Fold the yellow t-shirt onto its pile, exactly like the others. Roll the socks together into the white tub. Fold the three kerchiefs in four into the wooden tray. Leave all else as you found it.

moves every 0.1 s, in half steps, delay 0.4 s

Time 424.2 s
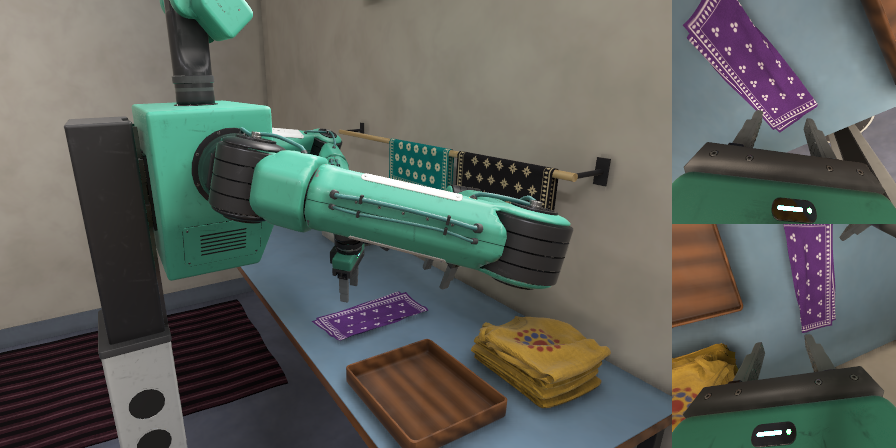C518 R560619500484594531458466584060e562555392 L509632513501598518465517408062e489551592

L506494566486536498500
L506494572488536499500
L508494574488538499504
L507496576488538499500
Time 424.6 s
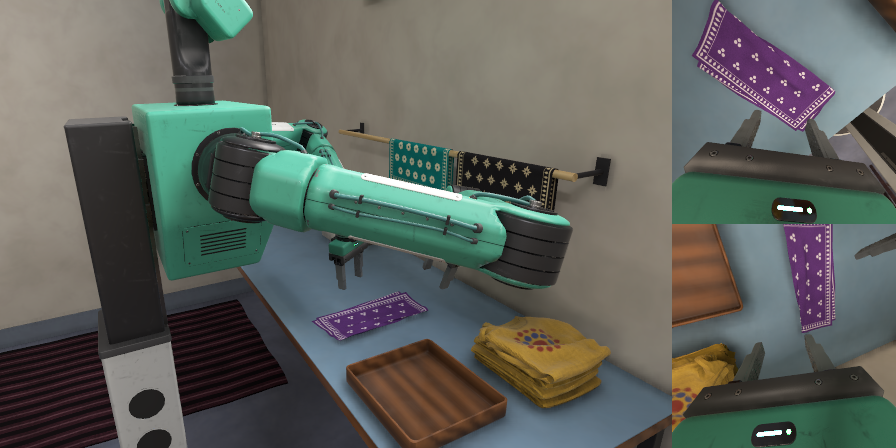C518 R560619500484594531458466584060e562555392 L510630524505600508441510420066e477545605

L506498574488534497500
L503498546492522498500
L500498516
hold
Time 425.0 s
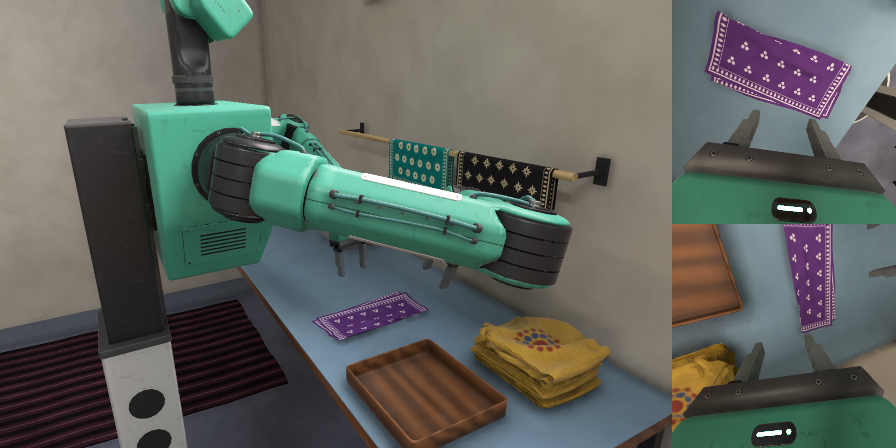C518 R560619500484594531458466584060e562555392 L512629541506600496420503441070e462542617

hold
hold
hold
R493496502501500502500
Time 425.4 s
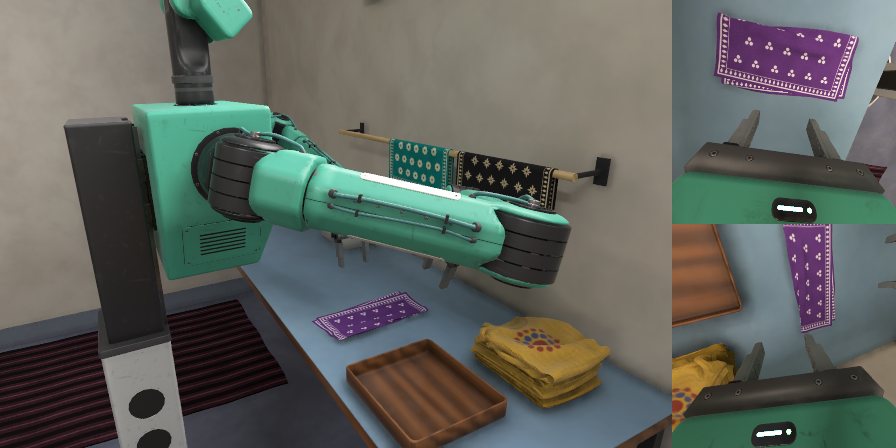C518 R560619501485594531458466584060e562555392 L513629551506599489411500455070e452541622

R487494509505502505500
R477492517508508510500
R464488526512512519500e501504504
R454482536516516527500e502500507 Le505494497
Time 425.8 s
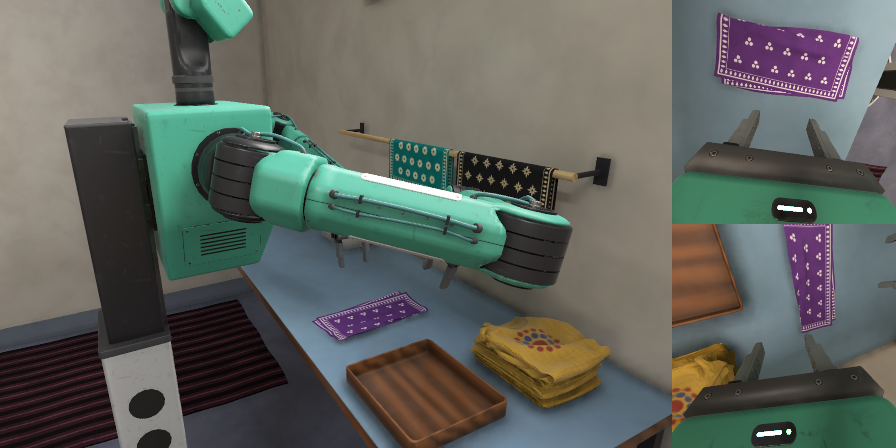C518 R560619500484594531458466584060e562555392 L514629551506599489411500455070e452541622

R445472546518522534500e502502509
R437464552521526540500e500508506
R434454555521532549500e500508506
R437444560521536557500e500510506
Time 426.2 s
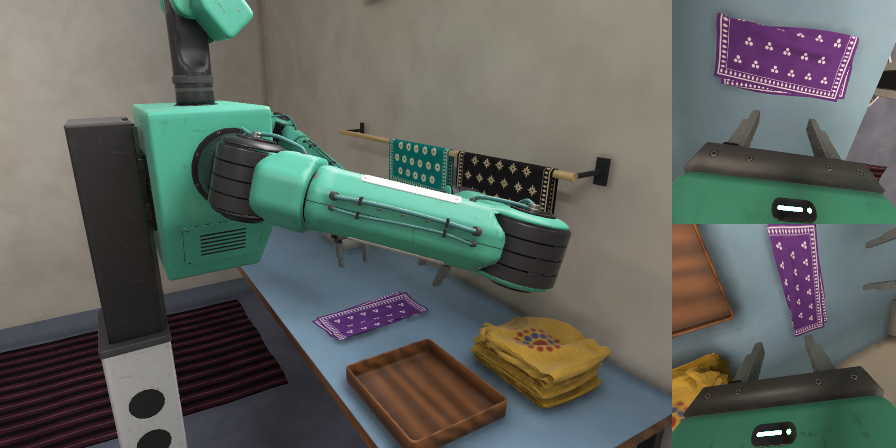C518 R556618504479591536465458584060e562556392 L514629551506599489411500455070e452541622

R440434563521540563500e500512508
R448426565519546571500e500512508
R461422564515550578500e500514508
R478420561513554586500e499514510
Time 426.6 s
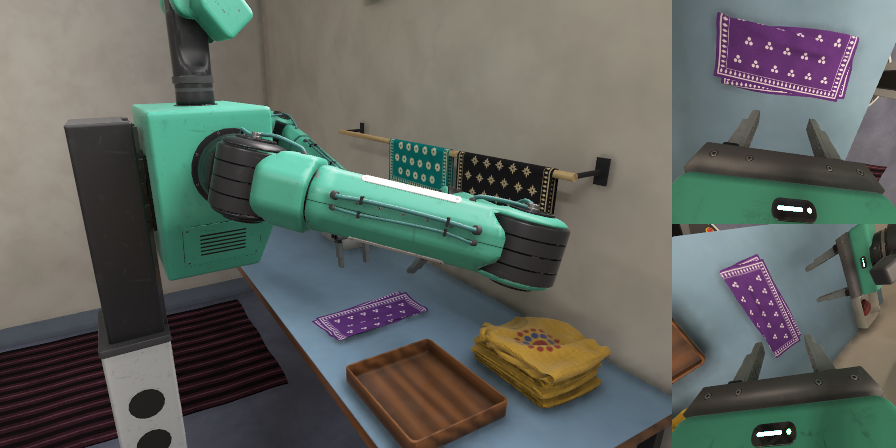C518 R545612513465578551490442581060e562557393 L513629551506599489411500455070e453540622

R498424557508556591500e499516510
R520432553502558596500e499516512
R536446546499560601500e499518512
R550466538495562602500
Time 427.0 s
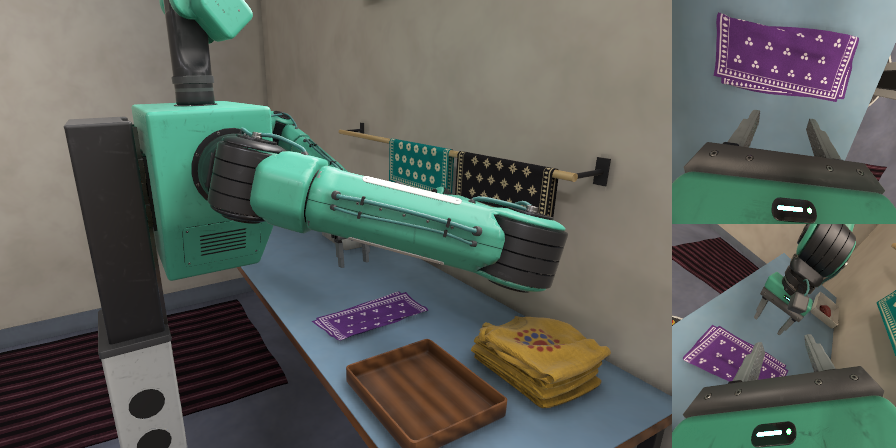C518 R533596529454545576551443565060e563558395 L513629551506599489411500455070e453540622

R561490528490564603500
R568514517486564604500
R564538506482564603500e500516516
R555560494477564597500e499516518
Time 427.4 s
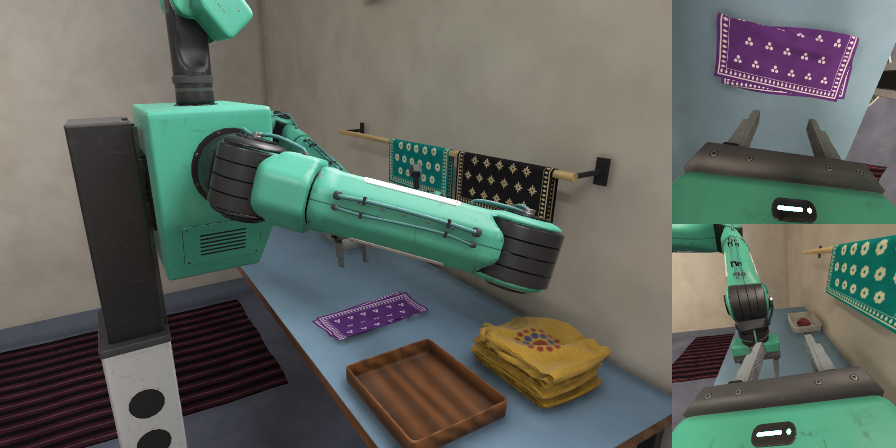C518 R536582540470516594595495531060e563560397 L514629551506599489411500455070e453540622

R542580480472562594500
R529590468468562591500
R511598455466562584500
R493598447464560577500
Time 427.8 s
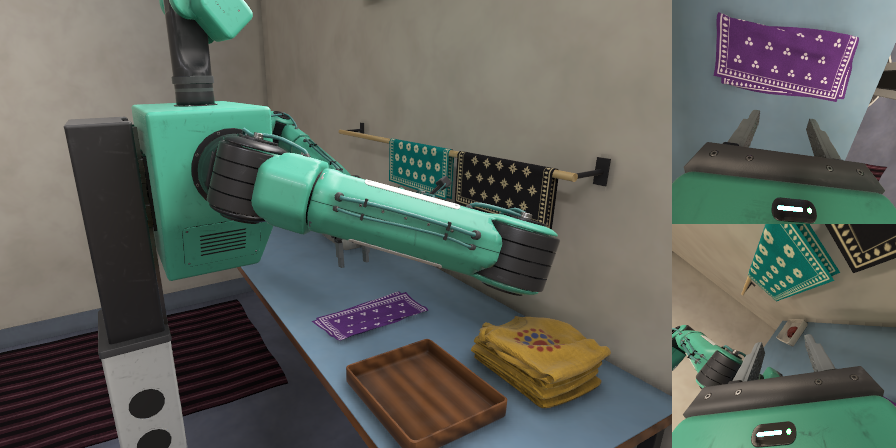C518 R550584545505517598574565485060e563562400 L513629551506599489411500455070e453540622

R480592439461556571500e503502521
R469580436461552564500e505496522
R461566436460548558500e504498524
R454556439460542552500e504498524
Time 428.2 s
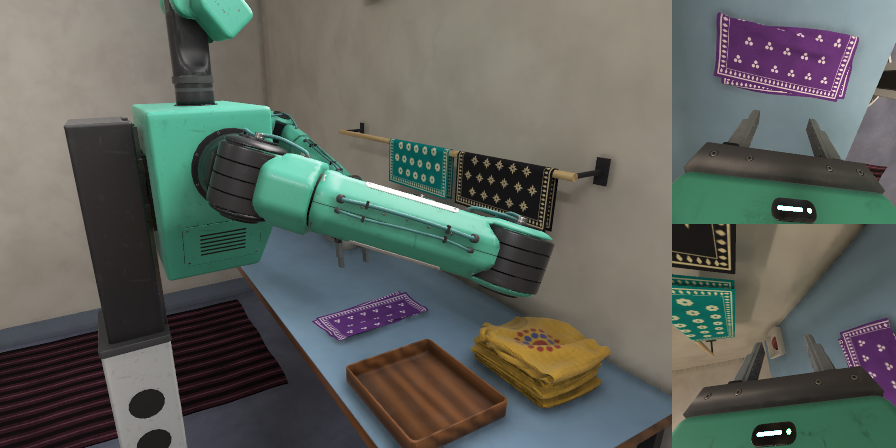C518 R557600540525544586514586452060e563565404 L513629551506599489411500455070e453540622

R455542443462538544500
R454530447464532536500
R457520452467528531500
R461512459472524528500
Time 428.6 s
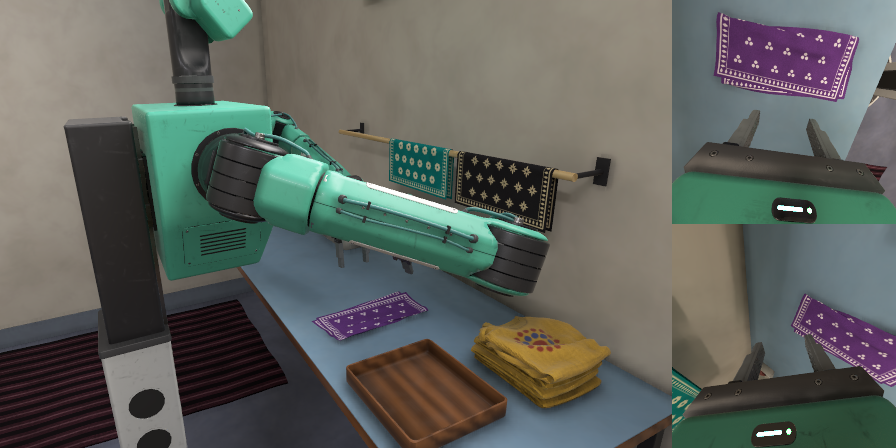C518 R551620526522581555446557438060e563566407 L513629551506599489411500455070e453540622

R465506466476520523500
R472502472481514518500e503494513
R479500478484510513500
R486498484490508508500
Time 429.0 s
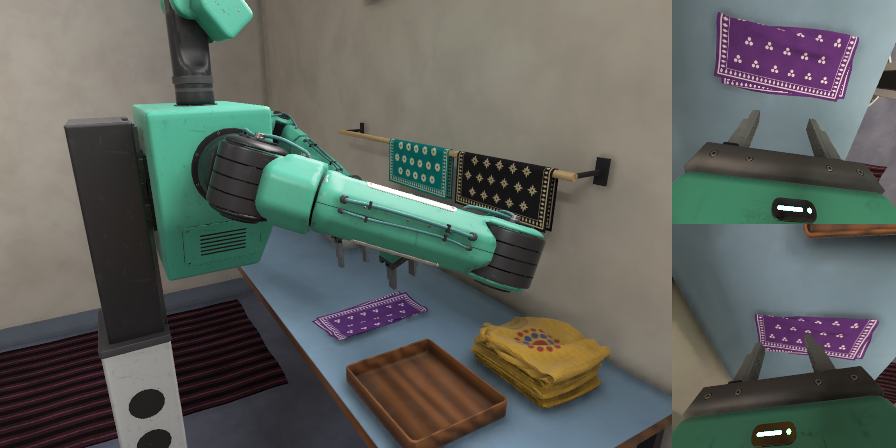C518 R543627516509595531422526443060e563566411 L513629551506599489411500455070e453540622

R492498492495504505500
hold
hold
R489528518 L508528484500500500497
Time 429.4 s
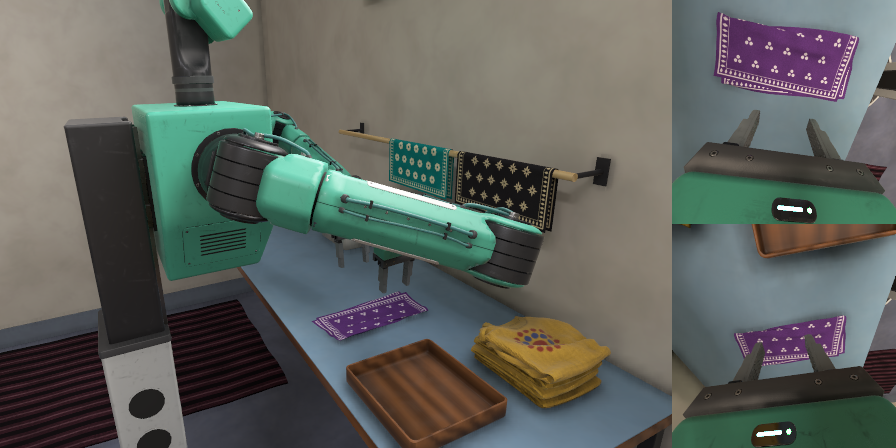C518 R537629509497599515412504452060e564565413 L513629551506599489411500455070e453540622

R480558538 L518556471500500500495
R478570544 L521568466
R482564539 L518562470
R483556533 L513556472
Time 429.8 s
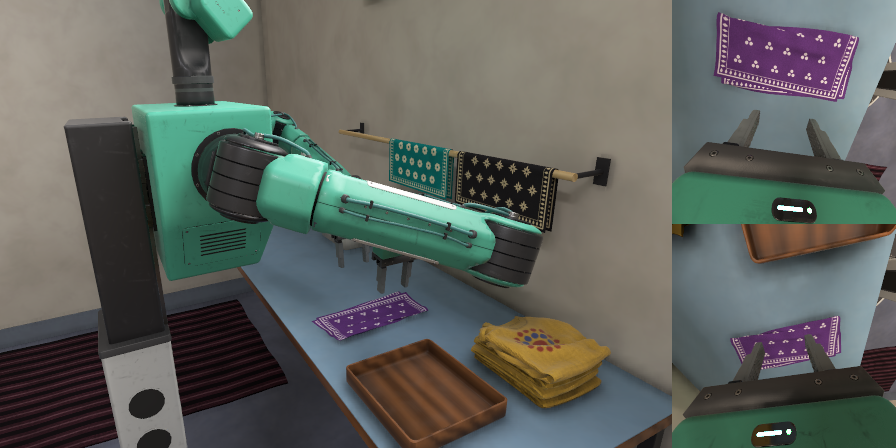C518 R536629508494599511411500454060e564566413 L513629551506599489411500455070e453540622

R485552525 L510550478500500500495e531532475
R489546518 L506544485e524526479
R493540511 L505538489
R497534505 L501534494
